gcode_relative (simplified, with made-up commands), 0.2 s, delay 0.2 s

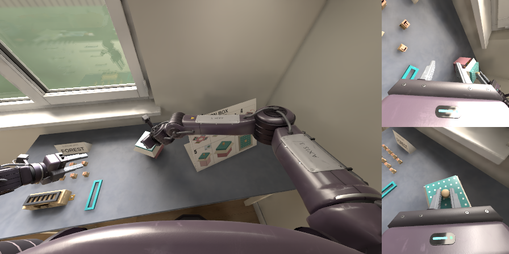R 504 223 159, 40 58 -71, 82 -57 0, 21. L 381 496 155, 63 -34 -69, 46 -55 70, 51. Base. Head 0 50. Camera 132 4 696, 64 0 -77, 0 -100 0

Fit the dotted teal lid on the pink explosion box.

T1 G91 G1 X1.3 Y0.1 Z0.3 A-0.2 B0.2 C-0.2 S14.5
